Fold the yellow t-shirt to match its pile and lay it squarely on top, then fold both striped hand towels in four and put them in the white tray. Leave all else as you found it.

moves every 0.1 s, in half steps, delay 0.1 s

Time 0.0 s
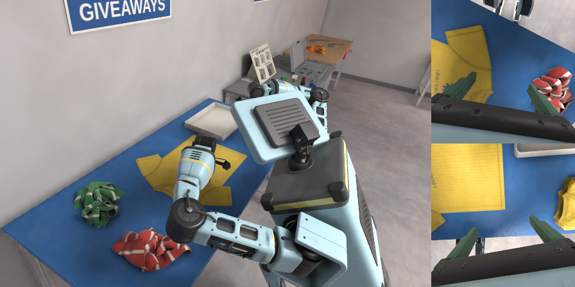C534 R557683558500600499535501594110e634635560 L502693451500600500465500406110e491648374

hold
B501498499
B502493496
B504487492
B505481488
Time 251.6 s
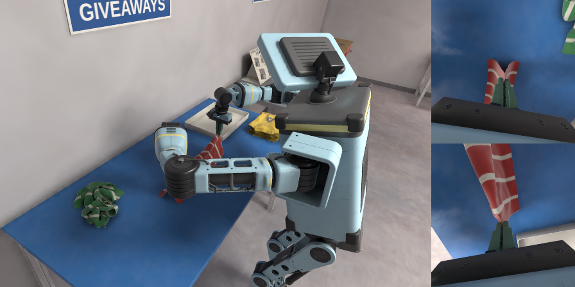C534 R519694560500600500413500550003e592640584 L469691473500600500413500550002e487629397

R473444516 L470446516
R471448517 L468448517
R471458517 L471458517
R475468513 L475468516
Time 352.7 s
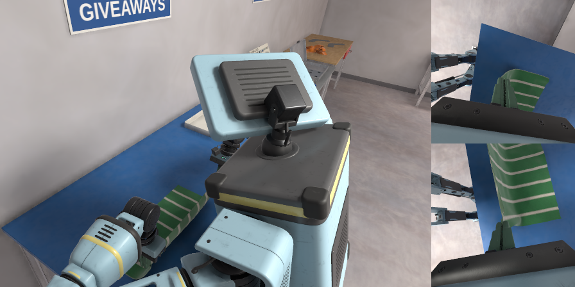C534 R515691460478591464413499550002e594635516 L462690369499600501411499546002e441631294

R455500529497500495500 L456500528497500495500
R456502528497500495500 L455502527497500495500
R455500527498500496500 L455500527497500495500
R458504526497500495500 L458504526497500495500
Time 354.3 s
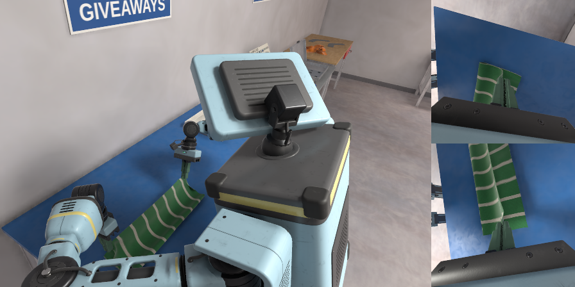C534 R481707481494589454415519548002e560646512 L429705389517598491413519545002e436638319

R474542514498500493500 L471542514496500496500
R477542511497502495500 L474542514497500497500
R482538511498502496500 L478536513498500496500
R486530509 L485532508
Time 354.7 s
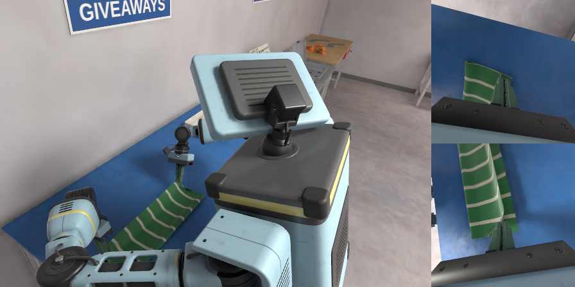C534 R474717484498588452416525548002e550651506 L422715393522597488414525545002e438643330

R490520505499500499500 L490522505
R495512503 L495512503
R499506501
R500502500501500499500 L500502500499500499500
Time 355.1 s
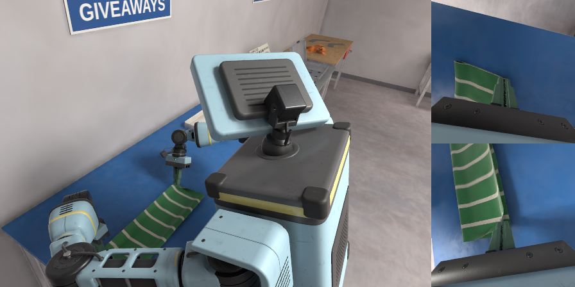C534 R473721485499587451416526548002e547653504 L420719394522597488414526545002e438645332

hold
R500500500
hold
R501500501500500500510 L500500500500500500510
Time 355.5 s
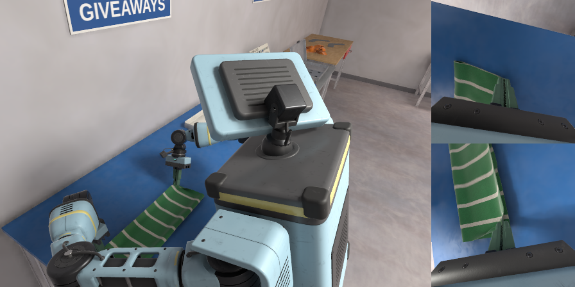C534 R473721485500588452416526548002e547653504 L420719394523597487414526544002e439645333

R503498503500500500507 L499498499500500500508
R505498507500500500508 L496496499500500500518
R509496514 L493490499
R512494519500500500509 L492486500500500500512
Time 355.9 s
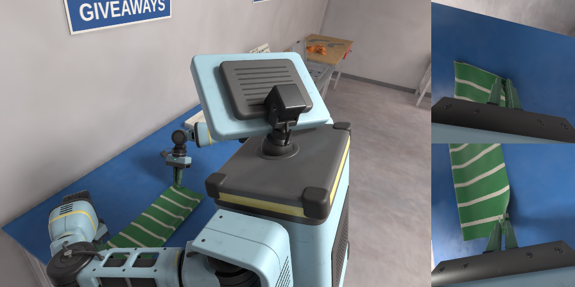C534 R473721486499588452416526548015e548652505 L420719394523597487414526544017e438645333

R515492522 L490484499
R514492520500500500505 L490482499500500500504
R509488516 L492482500
R506486508500498500505 L496480502501500501504
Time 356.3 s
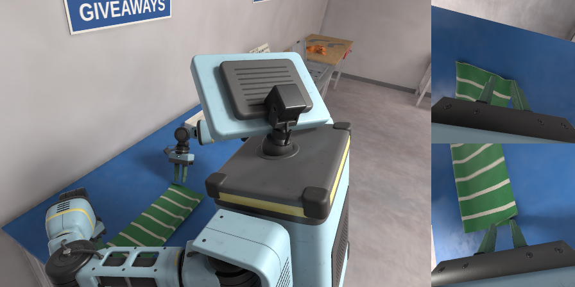C534 R477719491499588452416526548029e551651506 L417715394523597487414526545033e438643333

R504484504501498501500 L499482501
R504480501504500501505 L501482501502502504503
R504476501509500502500e513478512 L503480503502502504500e495482490
R504474501509498502504 L500478503503502505504
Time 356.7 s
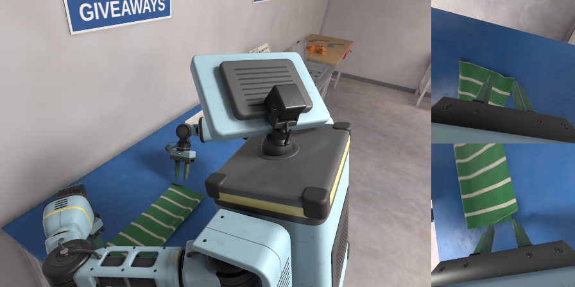C534 R477716492499588453416525548039e552650508 L417712394521597488414524545040e437642332

R504472501510498504500 L499478504505502507500
R503472500510498504500 L503482505506504505500
R501474499509498502500 L503484505504504504500
R503484500506500500500 L501490501
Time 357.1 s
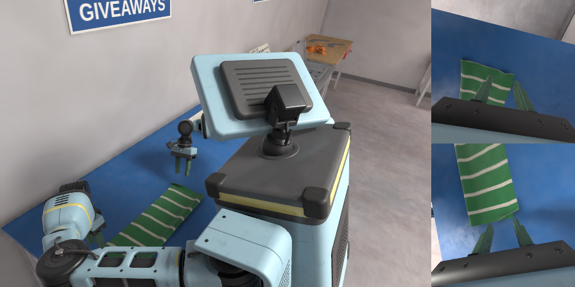C534 R478710492497592460415519548043e555645510 L418707395517598491414519548044e437638329

hold
R500498500500500500503
hold
hold
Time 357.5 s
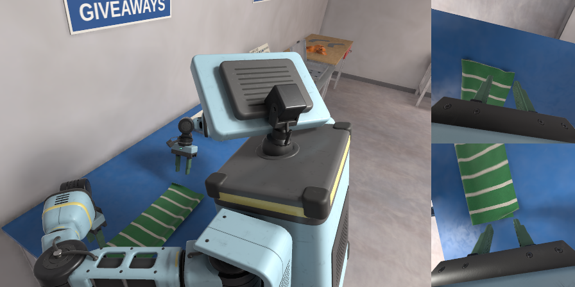C534 R478708492497593462415518549046e556644511 L418706395516598491414518548044e436638328

hold
hold
R501498493503502500500 L502498507501502501503
R505496483506506500506 L504496514503506503509
R510490468508510500500 L507490522507510504500
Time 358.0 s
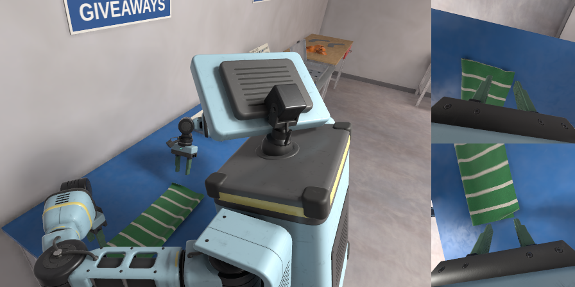C534 R479707491497593463415517550048e556644511 L418706396515599492415517550052e436638329

R512488454513514501509 L510486531511514502508
R515484435518520500500 L514482542514520502500
R518482423520526499509 L517482550516526503509
R520480421518528500500 L520482553516528503500
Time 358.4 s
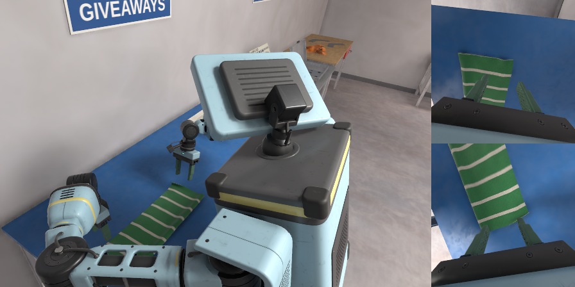C534 R482704477493597476424510564070e559642512 L421702405512599500423510563070e437637331

R517482424518528500508e483490498 L520482553514528502509
R512486430514528499500e471492493 L520486550511528502500
R506490433511530499507 L521490546510528501506
R504494439507530501500 L521494543507528501500
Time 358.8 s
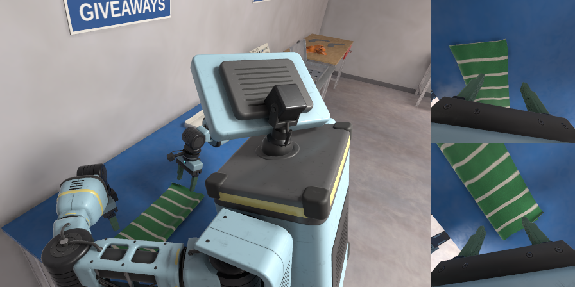C534 R484701463489599488436502577085e556641512 L425699415511599506436503577084e437637335

R500496443503528500500 L522498541506530500500e505496534
R497500449501528499500 L523500540504530498500
R495502452500530500500 L523500537503530497500
R495504455499532504500 L524502533503532497500
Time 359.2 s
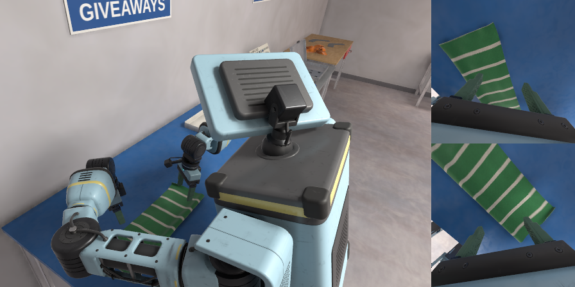C534 R484700450487599494457500590085e546644507 L431698424514599507457500590085e439637345

R495504455499532504500 L526504531503532497500
R496506456499532504500 L527506532501532496500
R494508459497532506500 L527508530501532496500
R492508464497532506500 L527508527501532496500
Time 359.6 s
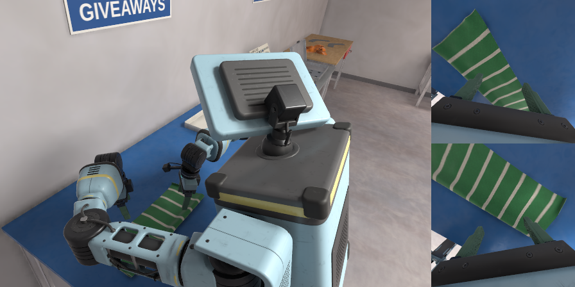C534 R483702441482598497480499598085e541648503 L436700431518598504480500598085e441638353

R491508465497532506500 L527508524500532494500
R488508468497532506500 L527508524500532494500
R490510472497532506500e477514477 L525510520501530496500
R489512477500532506500 L524512519501530496500
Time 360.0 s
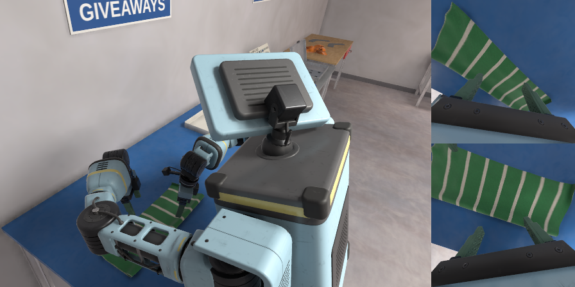C534 R481704434478598500504500600085e536652498 L442702436522597499504500600085e445640360

R486514480500532506500 L521516516498532496500
R485518481499532504500 L522520514498532496500
R482522484500532503500 L522522514500532497500
R482526487502532504500 L522526512500532497500e520504529
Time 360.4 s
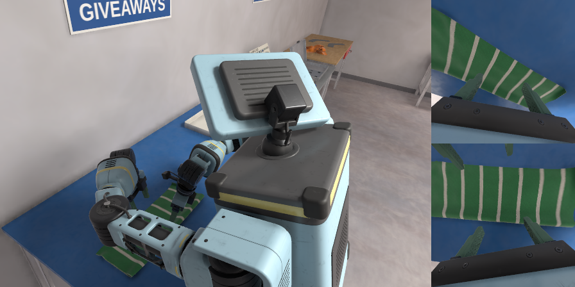C534 R478707430476597506525501597085e533656493 L446705439524597494524500597085e448641366

R482528487502530504500 L522528509498530496500
R484526491500526503500 L517524508500526497500
R487522496500520503500 L514522505499520499500
R490514499501514501500 L509514502499514499500
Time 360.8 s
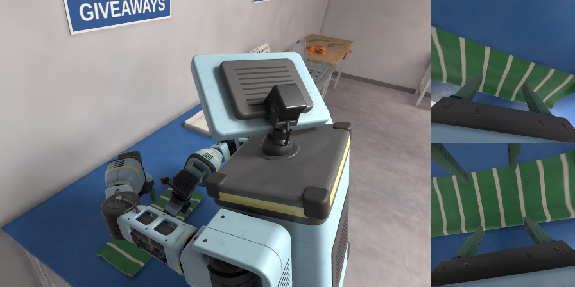C534 R474712428476596512545500589085e529661487 L450710440525596488544499590085e452643372

R494508500501508501500 L507508501500508500500
R499504499500504500500 L503504500500504500500
hold
hold
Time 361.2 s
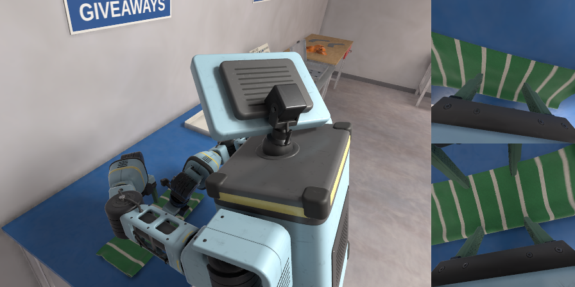C534 R473714428476596514550500587085e529662485 L452712441524596486549500587085e454644373

hold
R500504500 L500504500
R500508500 L499510501500500500503
R500518500 L500520503
R499526501500500500503 L502526504
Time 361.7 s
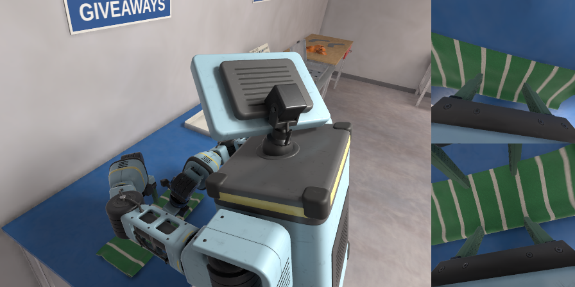C534 R473715428476596514550500587085e529663485 L451713441524596486549500587088e455645374

R501530501 L500530503
R501528501 L500530506
R500522500 L502524504
R500512500 L500514503
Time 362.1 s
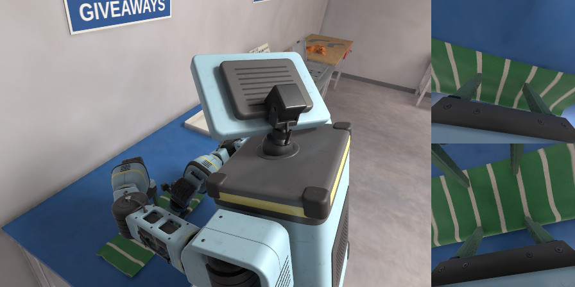C534 R474721428476596514550500587088e530665484 L452719442524596486549500587088e458648376

R500504500
L500502500
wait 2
R500502500 L500502500
L501504499
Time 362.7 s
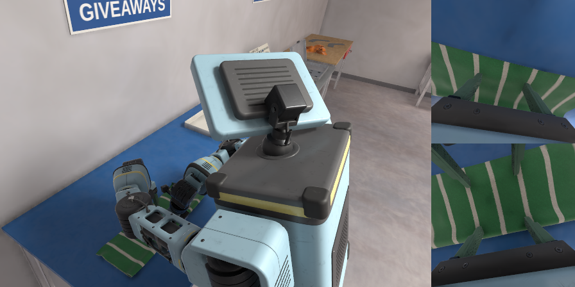C534 R474722428476596514550500587088e531666484 L452721442524596486549500587088e459649377

R500504500 L503506500
R499504501 L501508499
R499504501 L501508499
R497504500500500500497 L501508499
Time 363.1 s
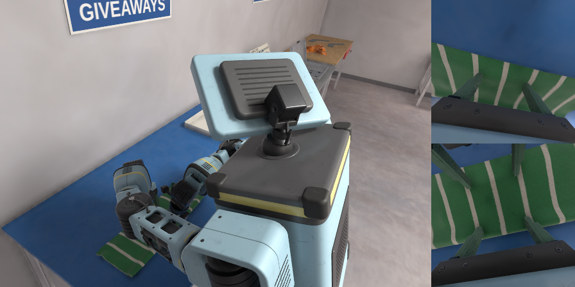C534 R473723428476596514550500587088e531666484 L452722442524596486549500587088e459649377

R499504499500500500496 L501506499
R500502500 L503506500
R500502500500500500497 L501506499500500500493
R499504501 L501508499
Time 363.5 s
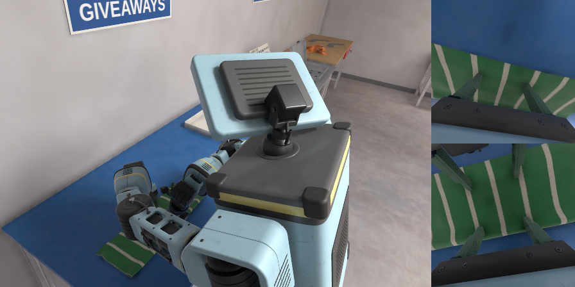C534 R473724428476596514550500587084e531667484 L452723441524596487549500587088e459650377

L501508499
R499504501
R499504501500500500493 L501506499500500500494
hold
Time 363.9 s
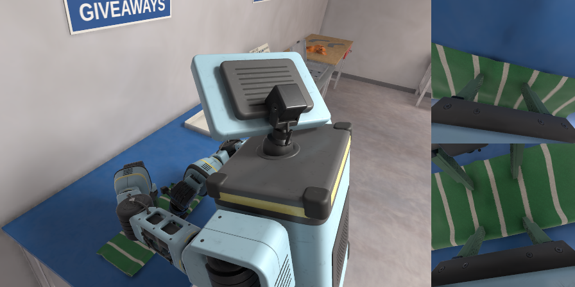C534 R473724428476596514550500587081e531667484 L452723442524596487549499587081e459650377

R497502500 L499506499
hold
R500502500500500500495 L499506499499500501494
R499504501
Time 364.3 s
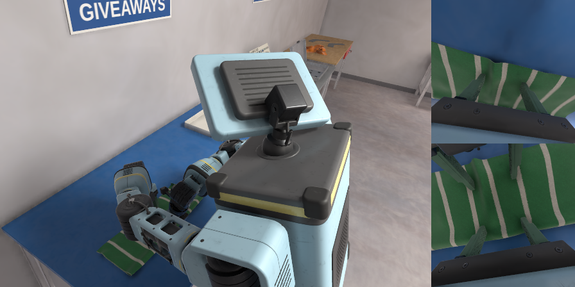C534 R473725429476596514550500587069e531667483 L452723442524596487549499587070e459650377

hold
hold
R499502501500500500494 L501504499499500499494
R499504501 L501506499
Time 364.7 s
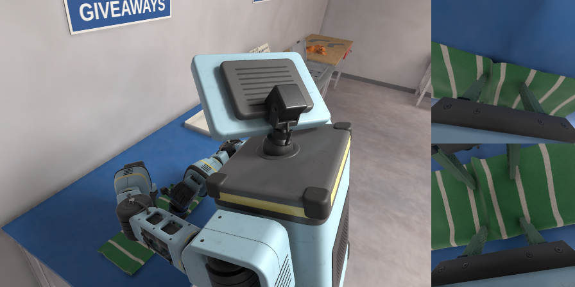C534 R473725429476596514550500587069e531667483 L452723442524596487549500587069e459650377

hold
hold
R499506501500500500494 L500506500500500500494
hold
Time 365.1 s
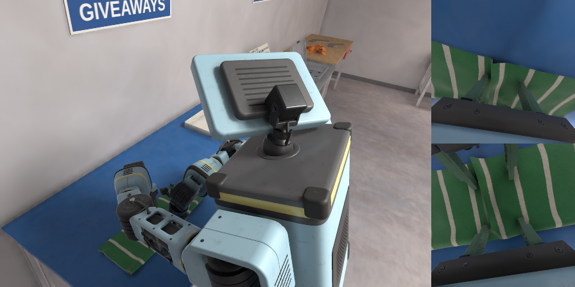C534 R473725429476596514550500587058e531667483 L453723442524596487549499587058e459650377

L500506497
hold
R500504500500500500494 L499506499499500501494
hold
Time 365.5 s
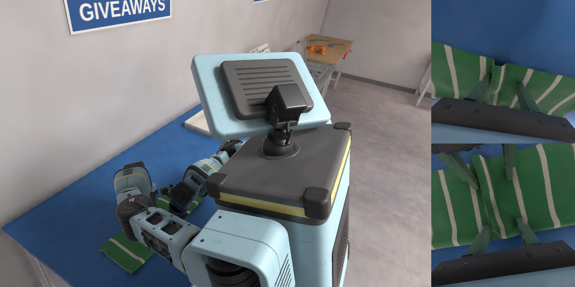C534 R473725429476596514550500587058e531667483 L453723442524596487549499587057e459650377

R499506501
hold
R500506500500500500494 L500506497499500499494
hold
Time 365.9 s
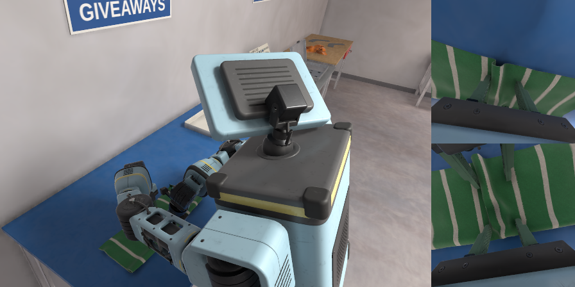C534 R473725429476596514549500587052e531667483 L453723442524596487549500587052e459650377

hold
hold
R500506500499500499494 L500508500500500500494
hold
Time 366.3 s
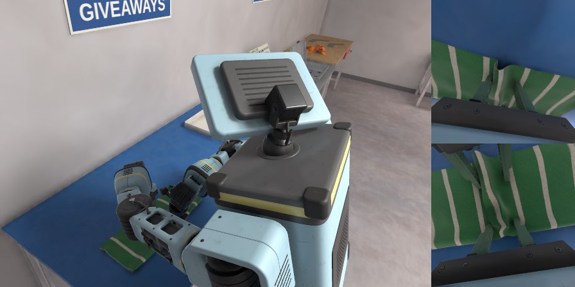C534 R473725429476596514549500587040e531667483 L453723442524596487549500587040e459650377

L500506497
hold
R501506501500500500494 L500506500500500500494
hold
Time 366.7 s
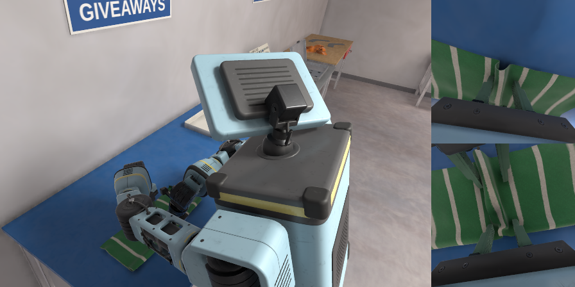C534 R473725429476596514549500587035e531667483 L453723442524596487550499587034e459650377

hold
hold
R500506500499500499494 L501506499499500499494
hold
hold
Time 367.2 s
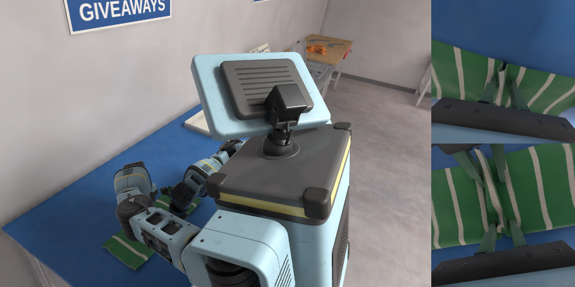C534 R473725429476596513549500587029e531667483 L453723442524596487550499587028e459650377

hold
R501506501500500500493 L500508500500500500494
hold
R500506500
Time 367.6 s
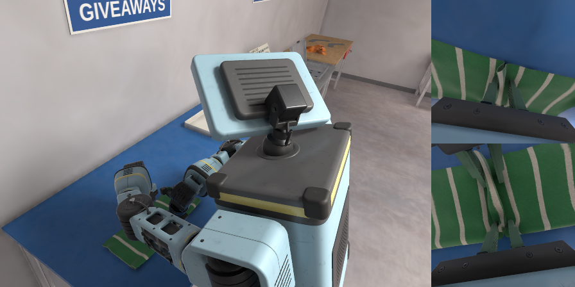C534 R473725429476596513549500587022e531667484 L453723442524596487550499587022e459650377

L499506499
R500506500501500499494 L499506499500500500494
hold
L500508497
R501506501499500499500
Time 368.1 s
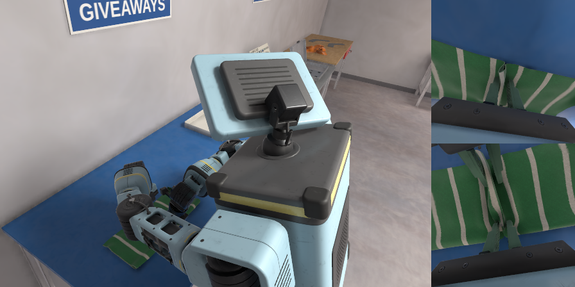C534 R473725429476596514549500587017e531667483 L453723442524596487550499587017e459650377

R501506501499500499494 L499506499499500501493
hold
R500506500
L500508500
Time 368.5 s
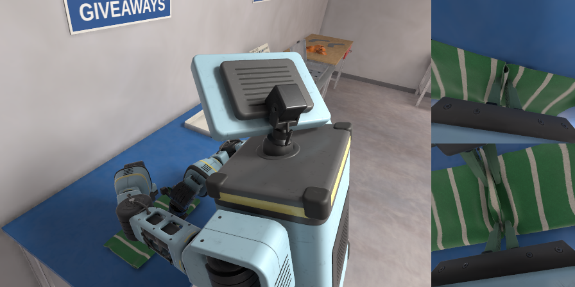C534 R473725429476596514549500587011e531667483 L453723442524596487550500587011e459650377

R500506500500500500496 L500508500499500499496
hold
L500506500500500500503
hold
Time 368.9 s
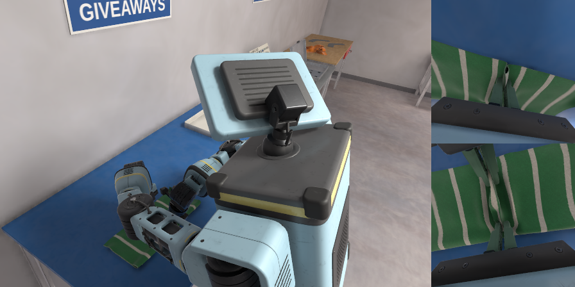C534 R473725429475596514549500587006e531667483 L452723441524596486550500587005e460650377

L500506500500500500495
R500508500499500499490
R500506500 L500508500
R501506501
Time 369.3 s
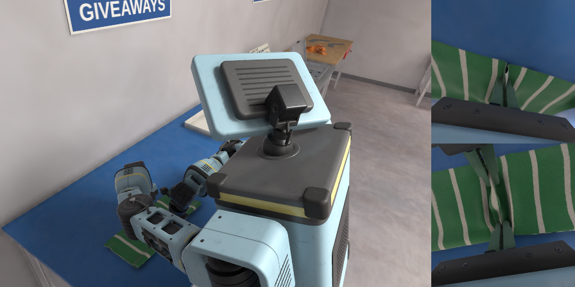C534 R472725429475596513550500587004e531667483 L453723441524596486550500587004e460650377

hold
L500506500
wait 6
R501502501 L500502500
R503492500 L501492499
R501476499 L501476499
R501462499 L500462500
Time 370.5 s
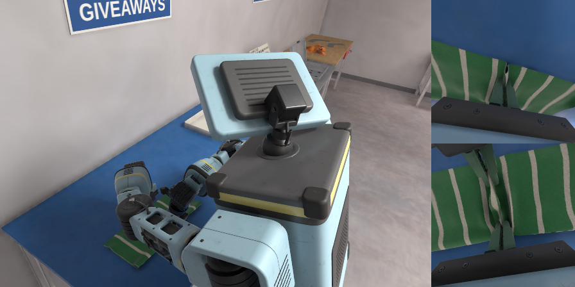C534 R473724429476596513550500587004e531667484 L453722441524596486550500587004e458649376

R501456499 L501456499
R503456500 L501456499501498499500
R500456500 L500456500
R501458499 L499460499
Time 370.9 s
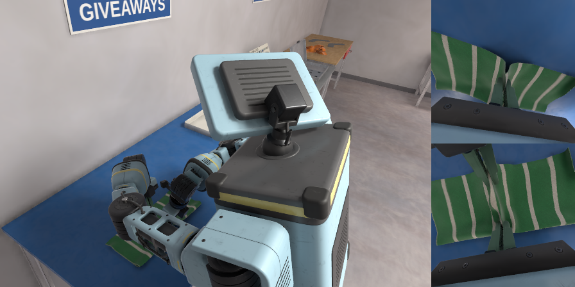C534 R473716429476596513550501587004e530664485 L453714441524596487549500587004e455646374

R501470499 L500470500
R501482499 L501482499
R501492499 L501492499
hold
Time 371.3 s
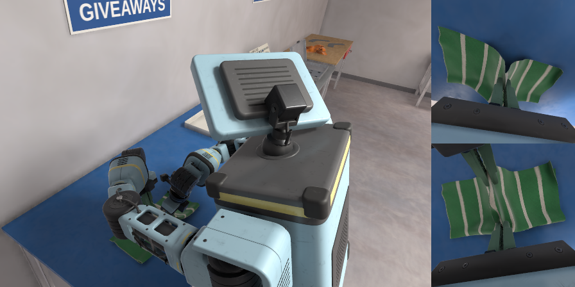C534 R473709428476596513550501587004e528662485 L453707441524596487549500587004e453643372

hold
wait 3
R500502500
Re496494502
hold
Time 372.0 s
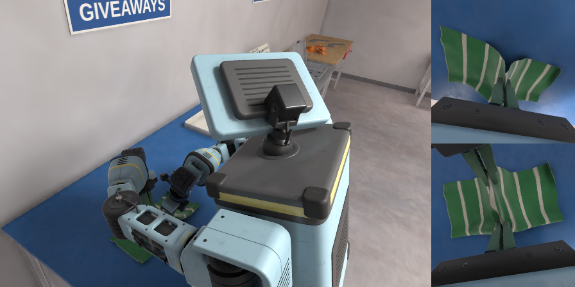C534 R473709428476596513550500587004e528662485 L453707441524596487549500587004e453643372

hold
hold
hold
R501494501 L500494500
R501482501 L500484500
